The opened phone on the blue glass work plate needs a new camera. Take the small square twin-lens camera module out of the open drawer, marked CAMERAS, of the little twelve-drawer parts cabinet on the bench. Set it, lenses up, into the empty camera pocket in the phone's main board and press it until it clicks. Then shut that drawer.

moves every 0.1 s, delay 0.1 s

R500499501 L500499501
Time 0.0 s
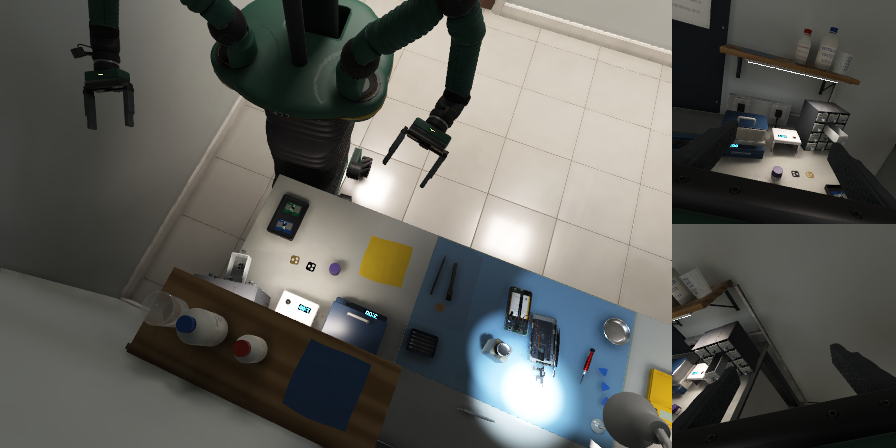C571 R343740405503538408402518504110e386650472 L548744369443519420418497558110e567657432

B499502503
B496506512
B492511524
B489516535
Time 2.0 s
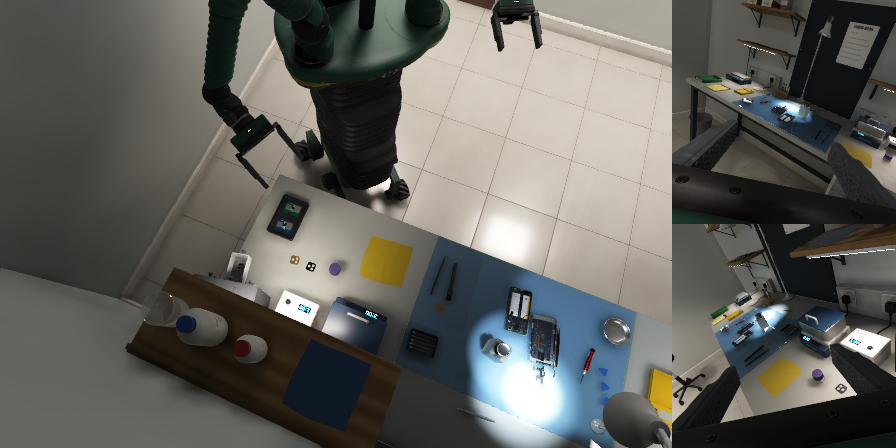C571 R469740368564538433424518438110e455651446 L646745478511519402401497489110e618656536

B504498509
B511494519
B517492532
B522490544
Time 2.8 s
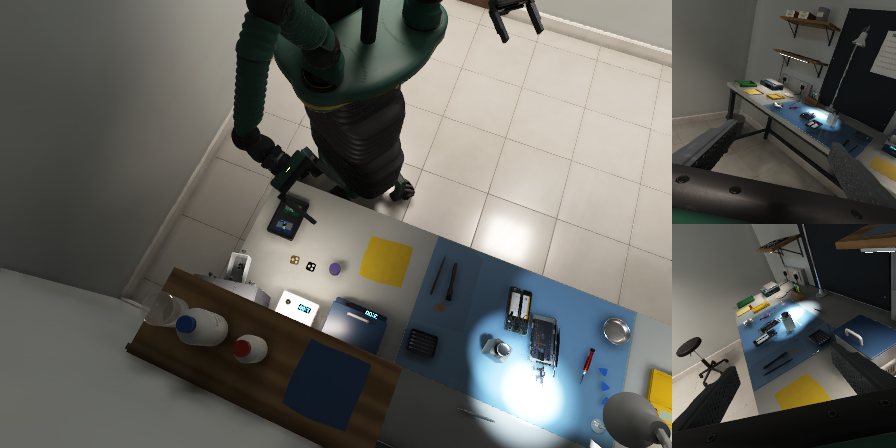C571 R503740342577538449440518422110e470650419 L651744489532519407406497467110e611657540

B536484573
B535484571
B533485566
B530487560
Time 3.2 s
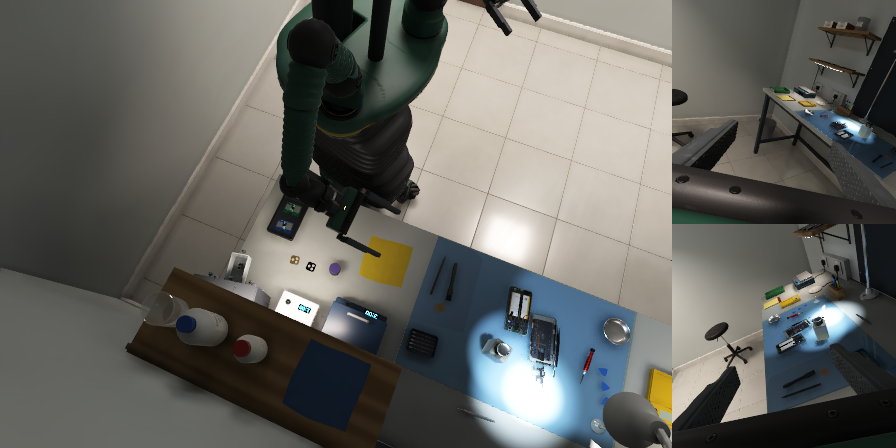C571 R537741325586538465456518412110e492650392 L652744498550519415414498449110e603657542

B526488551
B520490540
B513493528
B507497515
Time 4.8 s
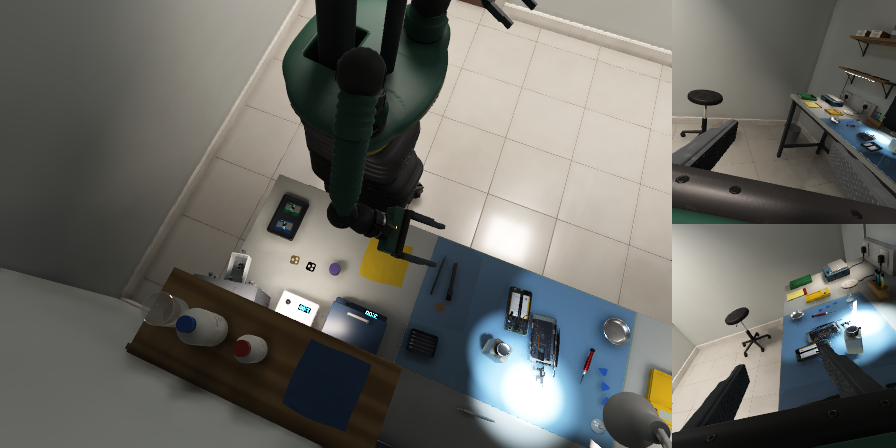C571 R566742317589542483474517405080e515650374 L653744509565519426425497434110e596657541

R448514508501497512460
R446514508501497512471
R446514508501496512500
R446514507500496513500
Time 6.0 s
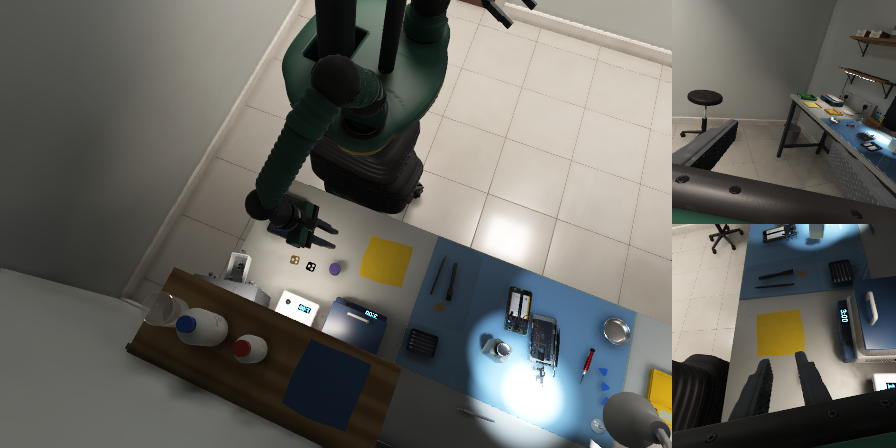C571 R498761327556582494481506402030e503653373 L653744509565519426425498434110e596657541

R445513508500497513500
R445513507500497513500
R445513507500497514500
R445513507500496514500
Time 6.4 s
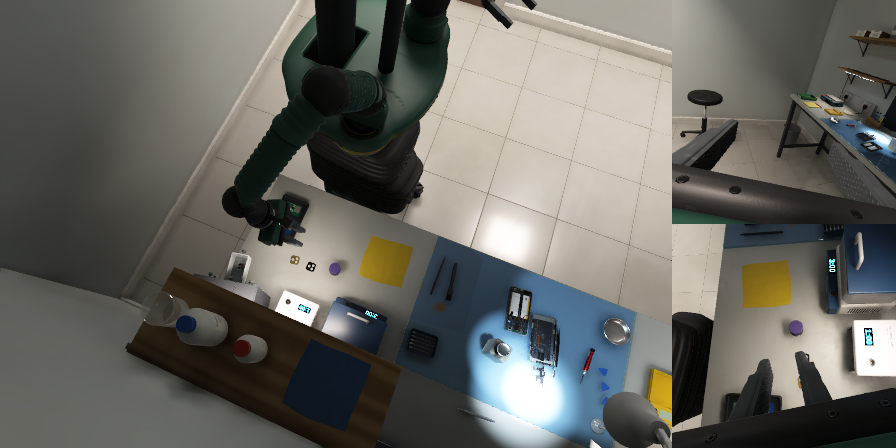C571 R475766330541591496484503401030e499657370 L653744509565519426425498434110e596657541

R445513507501496513500
R445513507501497513500
R446514505500497514500
R448514502500497514500
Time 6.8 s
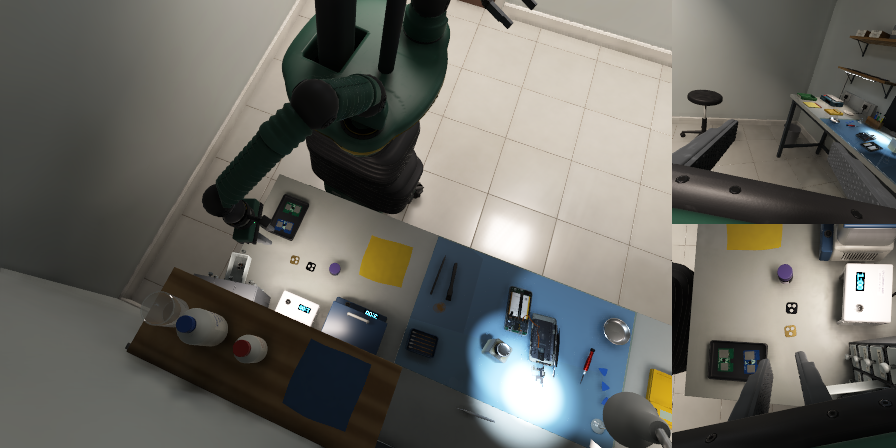C571 R451772334523597499489502401030e493662366 L653744508565519426425498434110e596657541

R452515498500497514500
R458516493500497513500
R470514492500497511500
R481509493499498508500
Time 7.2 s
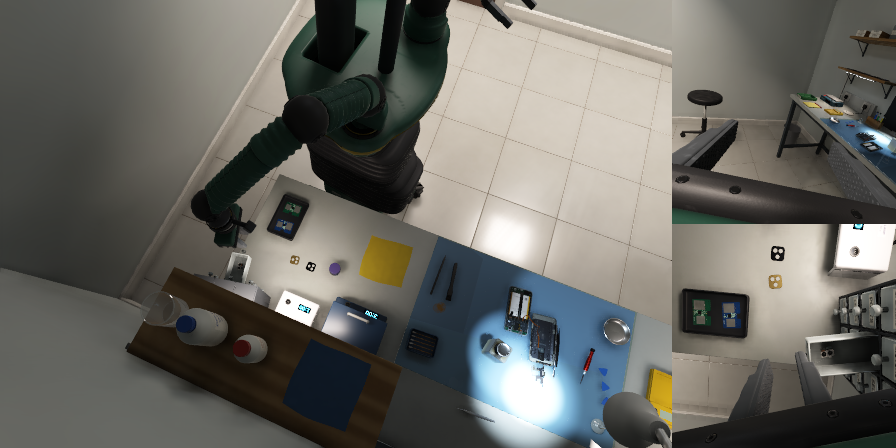C571 R432779333506600500493501400030e488669362 L653744509565519426425498434110e596657541

R491504496
R497500499500500502500
hold
hold
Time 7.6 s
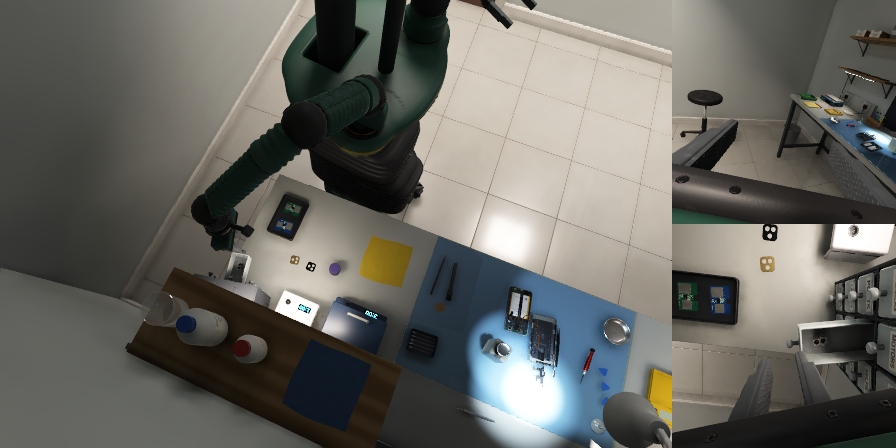C571 R429781331500600500494500400030e487671360 L653744508565519426425498434110e596657541

hold
R501499500
R501498500
R502498501
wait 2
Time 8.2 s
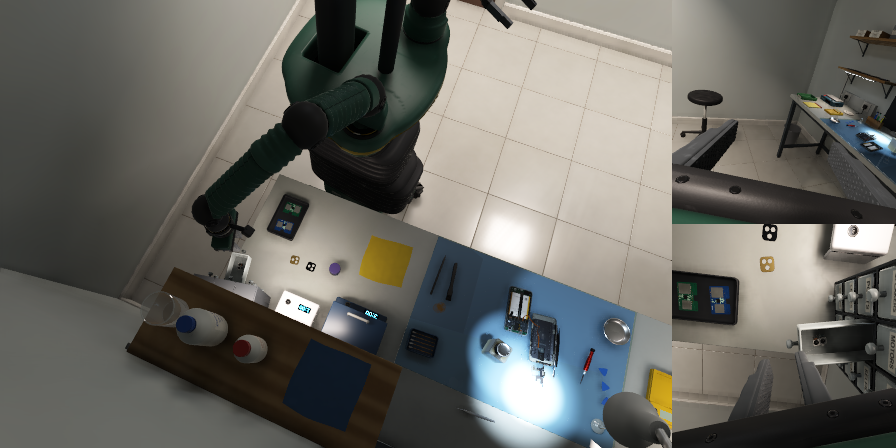C571 R429781331500600500494500400030e488671360 L653744508565519426425498434110e596657541

hold
R500500495
R499502489
R499504480
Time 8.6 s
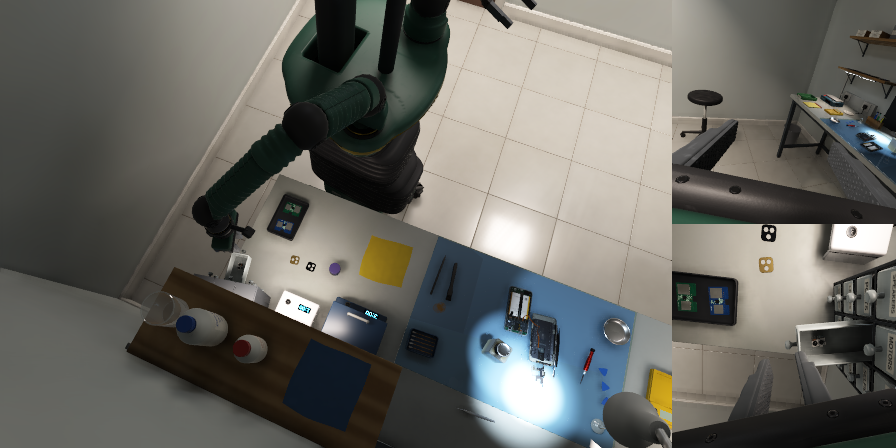C571 R429781330500600500494500400030e488671360 L653744509565519426425498434110e596657541

R498506473
R498510472499500500500
R497513476
R498516486
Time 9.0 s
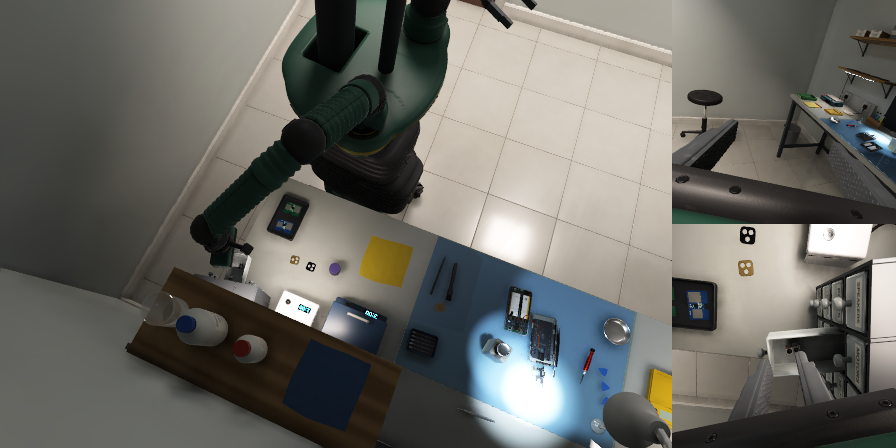C571 R428785320500600500494500400030e486678356 L653744508565519426425498434110e596657541

R500519495
R500520500
R500518501
R500513500
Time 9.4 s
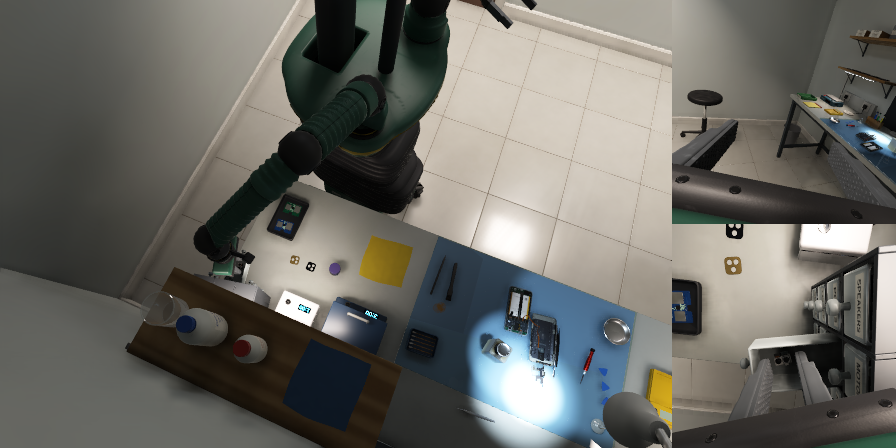C571 R427794317500600500494500400030e484685353 L653744508565519426425498434110e596657541

R501509501
hold
R501500501
hold
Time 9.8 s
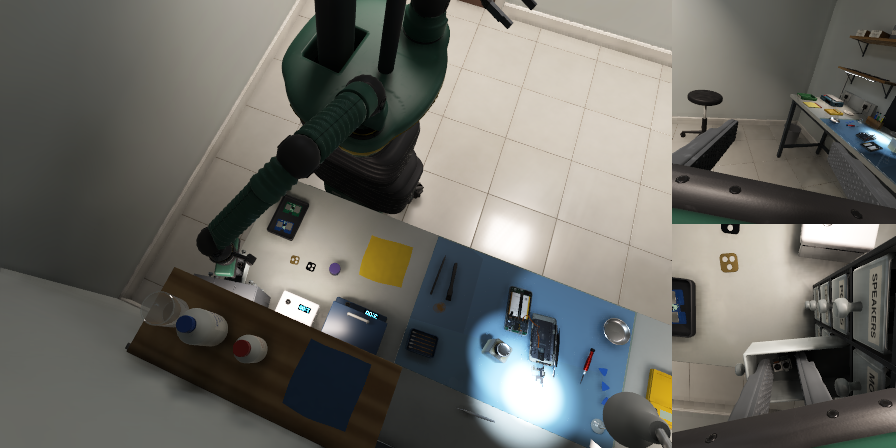C571 R428798317500600500494500400030e483688352 L653744508565519426425498434110e596657541

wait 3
R500497501
hold
R500498501
hold
hold
R500498501500500500488
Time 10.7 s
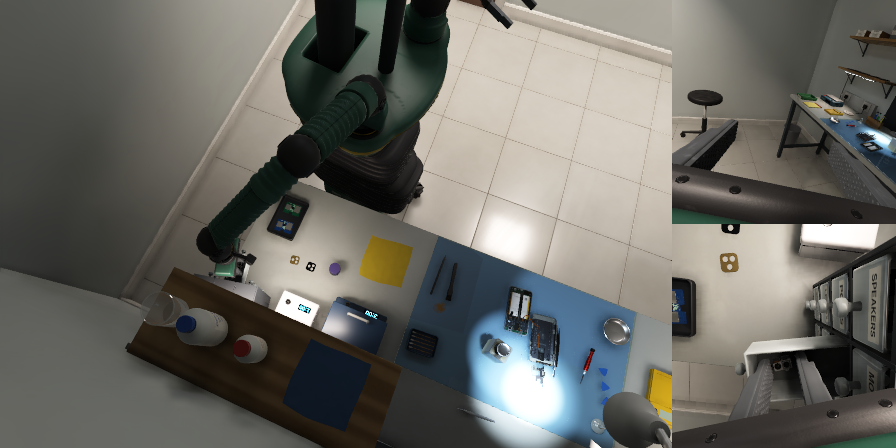C571 R427798317500600500494500400030e483687352 L653744508565519426425498434110e596657541

hold
hold
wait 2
R501499500
R501496500
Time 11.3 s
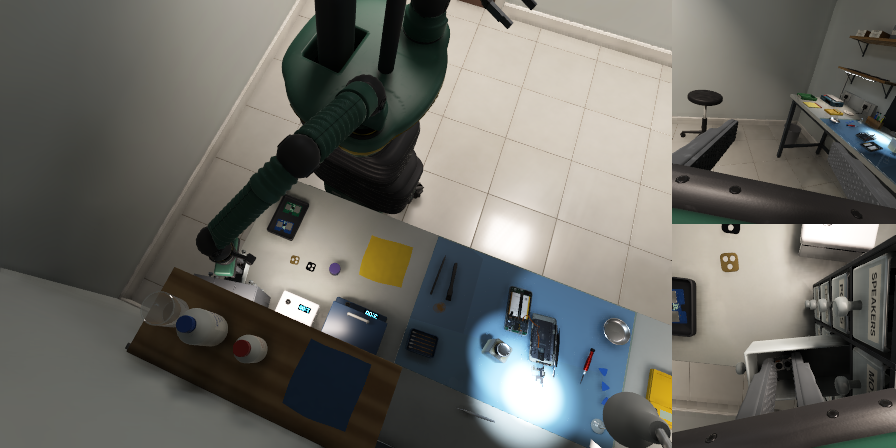C571 R427797317500600500494500400020e483687352 L653744508565519426425498434110e596657541

R501491501
R500483501
R500474501
R504469506
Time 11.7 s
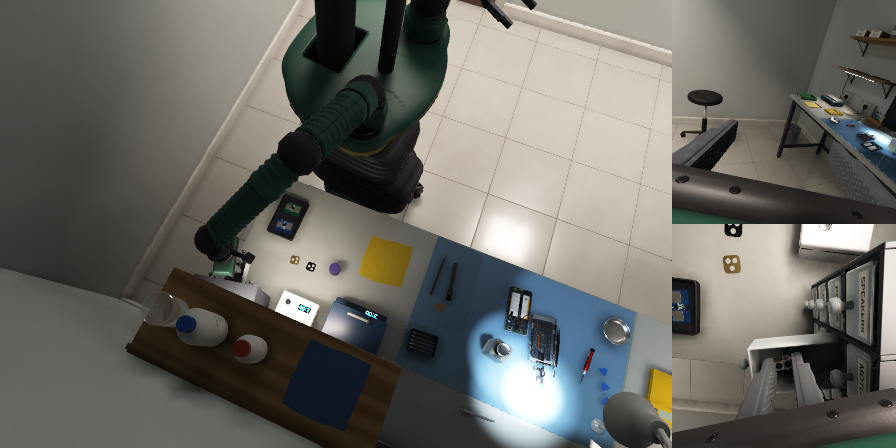C571 R427793317500600500494500400020e484685353 L652744508565519426425498434110e596657541

R510468515
R518470519499500500500
R527473518497501501500
R534476508494503502500
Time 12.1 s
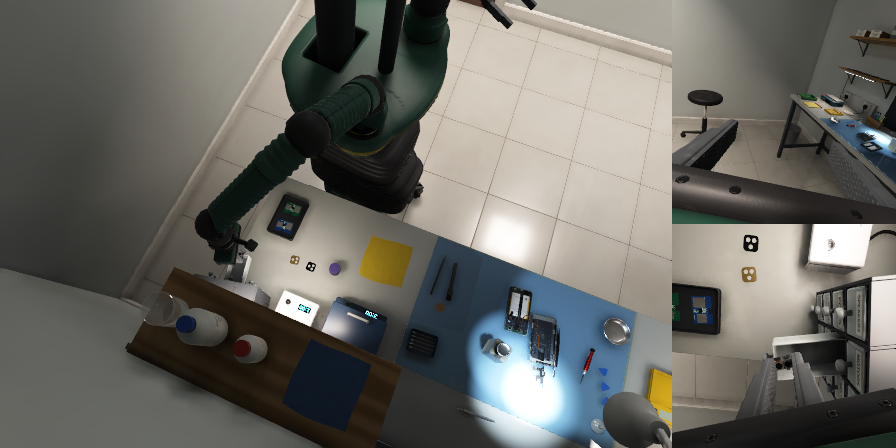C571 R433780322500600498494498400020e489674357 L652744508565519426425498434110e596657541

R538477491489505503500
R540477478486506503500
R542478473486506501500
R544479472486505499500
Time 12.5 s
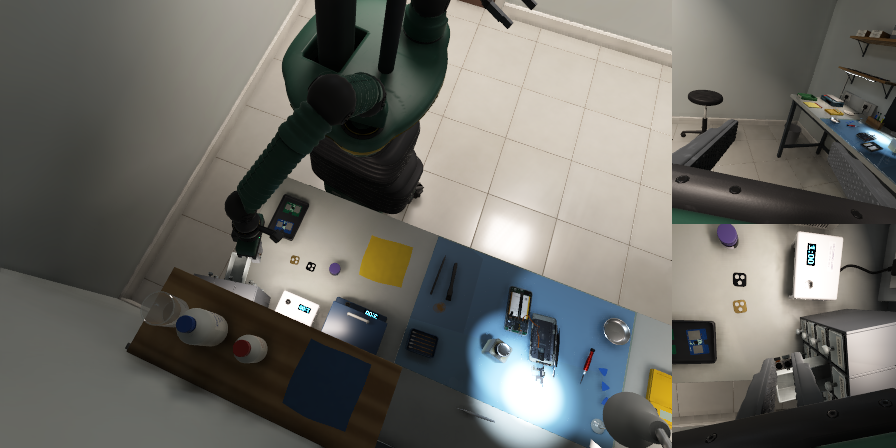C571 R449771317494598481487480403020e501658366 L653744509565519426425498434110e596657541

R544480474487505498500
R546481476489506497500
R548482479491506495500
R549483481493505493500
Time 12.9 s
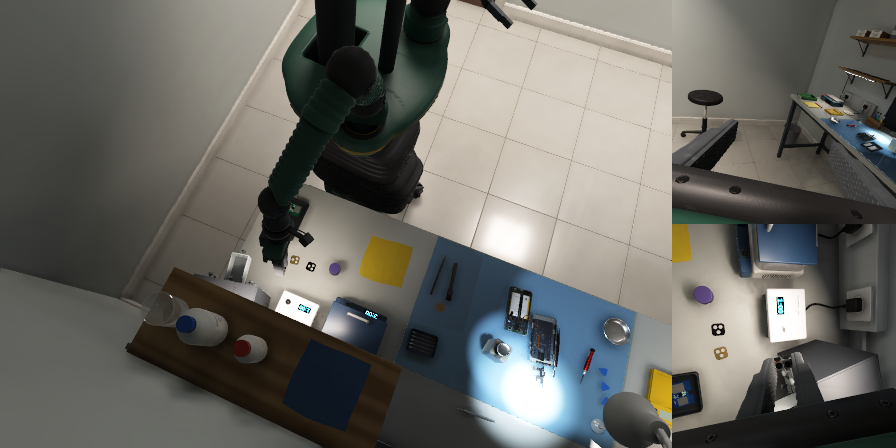C571 R468763306495593464478464409020e510650375 L653744509565519426425498434110e596657541

R550485483495505492500
R551487486498506492500
R552488489502506492500
R552489490503507492500e515497505
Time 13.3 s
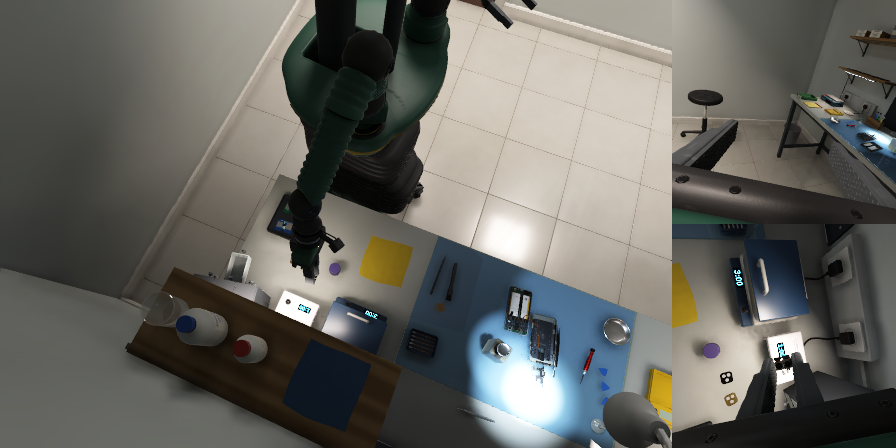C571 R490757300501591460466462414020e518647380 L653744509565519426425498434110e596657541

R552491490502507493500
R552492488499507494500
R551493487497508495500
R550494487495508495500
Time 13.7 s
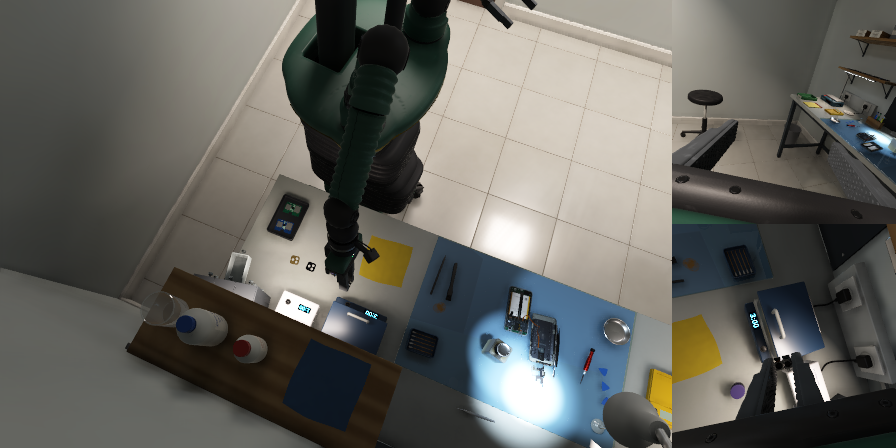C571 R512754294506592460454467418020e525646382 L653744509565519426425498434110e596657541

R550496486493508496500
R542497488493507497500
R530498491495505498500
R517498495497503499500
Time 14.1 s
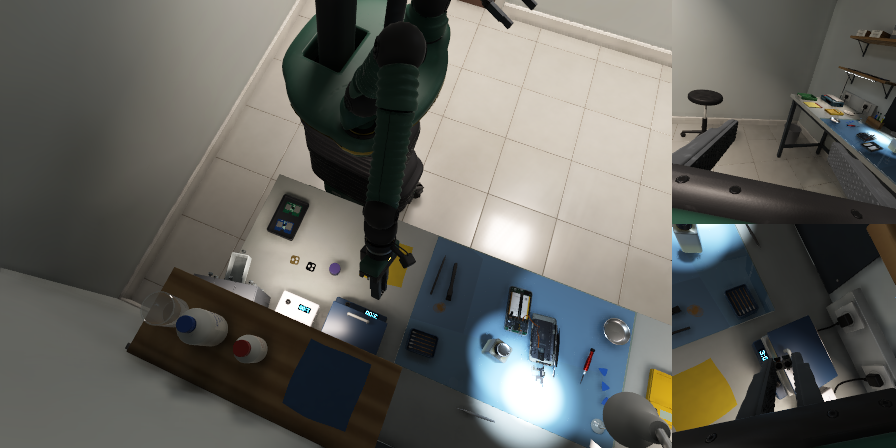C571 R532753289505588452444463426020e532646384 L653744509565519426425497434110e596657541

hold
R500499500
hold
hold
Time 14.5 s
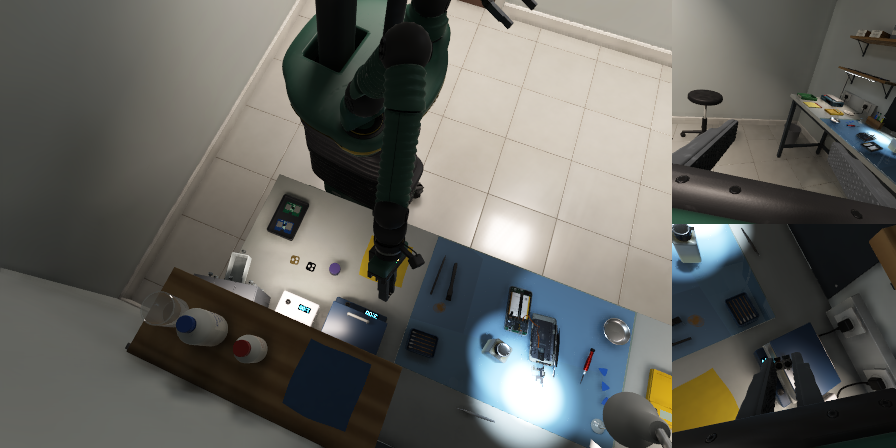C571 R535753288505587450442462428020e535646384 L653744509565519426425497434110e596657541

hold
hold
R497499500
hold
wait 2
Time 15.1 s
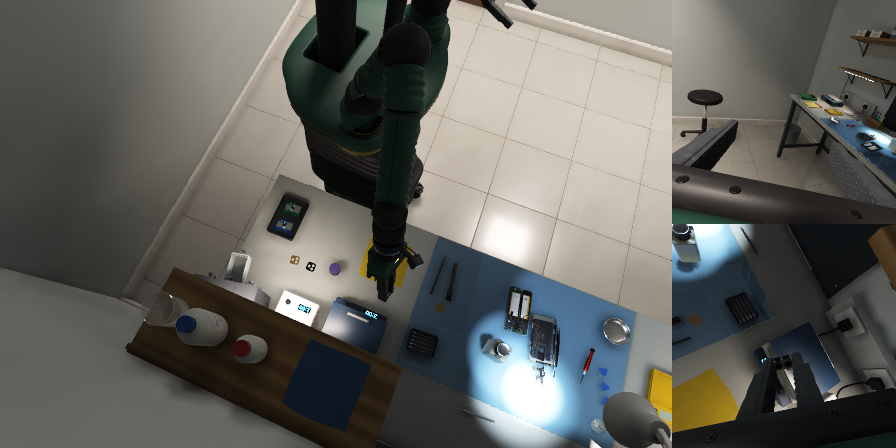C571 R534753288505587450442462428020e535646384 L653744509565519426425497434110e596657541

B503500501
B513499505
B527497511
B540496516
